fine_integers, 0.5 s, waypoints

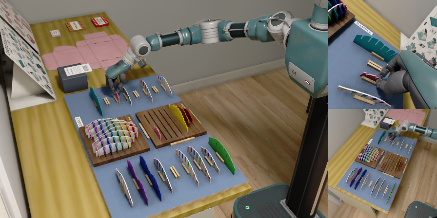R 652 -451 54, 9 0 -100, 99 -5 9, 0, tips 15 39 124, 17 51 125, 7 44 71, -10 40 63, -21 39 57. Camera 956 889 947, -29 -75 -59, -93 37 -1
65172,-45051,5377,22283,21206,1004,0,1526,3890,12384,1741,5139,12540,651,4380,7116,-959,4010,6265,-2087,3914,5672

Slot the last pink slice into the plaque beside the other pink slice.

64211,-42530,8062,22169,21134,804,0,1618,4675,12109,1840,4379,12266,642,4386,6521,-948,4105,5728,-2069,3947,5269
